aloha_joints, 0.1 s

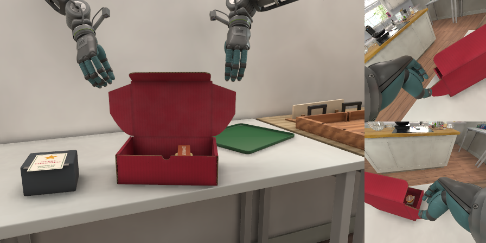R joints -35 82 -63 131 -63 -26 130, 23 -200 1060, -31 41 -86, 93 31 -19, 30, tips 15 24 124, 21 70 126, 4 69 125, -13 70 122. L joints -41 44 -87 117 -73 -89 124, -103 122 1067, -2 -12 -99, -95 -31 6, 30, tips 15 -24 124, 21 -69 126, 4 -69 125, -12 -70 122. Torso joints 691. Base. Camera 806 370 1145, -89 -39 -22, -40 92 -1
[-0.724, 0.775, -1.524, 2.049, -1.278, -1.545, 2.172, 0.31, 0.015, -0.024, 0.124, 0.021, -0.069, 0.126, 0.004, -0.069, 0.125, -0.012, -0.070, 0.122, -0.617, 1.427, -1.094, 2.288, -1.093, -0.459, 2.274, 0.31, 0.015, 0.024, 0.124, 0.021, 0.070, 0.126, 0.004, 0.069, 0.125, -0.013, 0.070, 0.122, 0.691, 0.000, 0.000, 0.000]

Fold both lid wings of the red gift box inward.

[-0.724, 0.775, -1.523, 2.049, -1.278, -1.546, 2.171, 0.31, 0.015, -0.025, 0.124, 0.021, -0.068, 0.125, 0.004, -0.069, 0.125, -0.012, -0.070, 0.122, -0.662, 1.408, -1.107, 2.252, -1.323, -0.545, 2.332, 0.31, 0.015, 0.024, 0.124, 0.021, 0.070, 0.126, 0.004, 0.069, 0.125, -0.013, 0.070, 0.122, 0.691, 0.000, 0.000, 0.000]
